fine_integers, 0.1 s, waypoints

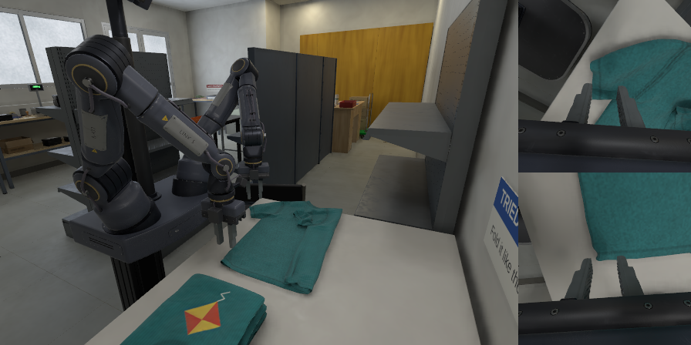R 375 -95 873, 2 0 -100, 100 -1 2, 31. L 303 203 875, 1 -1 -100, 86 51 1, 31. Base. Camera 770 -631 1302, -44 83 -33, 89 46 -3
37542,-9519,87341,22194,22041,262,3077,30289,20334,87505,15446,27188,-10,3097,0,0,0

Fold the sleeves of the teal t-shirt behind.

36716,-9510,87234,22235,22083,74,3077,29344,20000,87312,14410,27928,10,3097,72,72,12
